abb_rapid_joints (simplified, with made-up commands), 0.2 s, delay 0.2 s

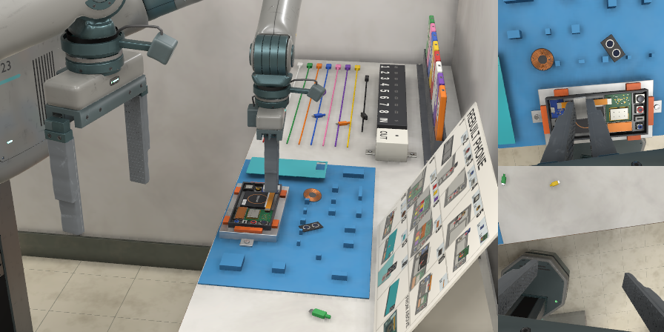R joints 120 54 -93 106 -66 106 -125, 523 -323 314, 0 0 -100, 0 -100 0, 128. L joints 114 47 -124 126 94 -67 93, 487 244 58, 0 -1 -100, 34 -94 1, 17. Torso joints 621. Base. Camera 1047 -1011 768, -39 81 -44, 90 43 -1
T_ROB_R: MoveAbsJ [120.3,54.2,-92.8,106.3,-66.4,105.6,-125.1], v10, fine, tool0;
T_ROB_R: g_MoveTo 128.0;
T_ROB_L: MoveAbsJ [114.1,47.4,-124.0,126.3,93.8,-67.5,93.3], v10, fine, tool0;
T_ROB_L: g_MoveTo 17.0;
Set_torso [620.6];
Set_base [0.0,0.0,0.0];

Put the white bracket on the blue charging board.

T_ROB_R: MoveAbsJ [120.3,54.1,-92.8,106.1,-66.5,105.7,-125.1], v10, fine, tool0;
T_ROB_L: MoveAbsJ [112.9,54.2,-123.2,129.1,91.1,-70.6,87.9], v150, fine, tool0;
T_ROB_L: g_MoveTo 10.0;
Set_base [-0.1,0.0,0.0];
